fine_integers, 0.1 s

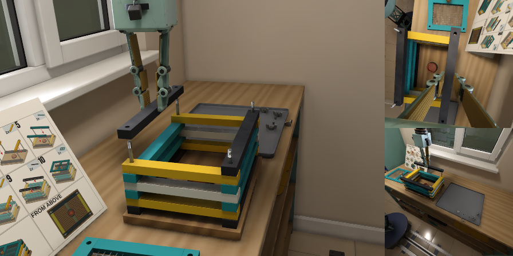R 721 -37 239, 0 0 -100, 85 53 0, 29. Base. Camera 31 433 492, 71 -60 -37, -66 -75 -5
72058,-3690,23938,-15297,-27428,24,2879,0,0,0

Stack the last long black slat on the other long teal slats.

72101,-3742,23546,-15282,-27396,-31,1213,4,-1,1
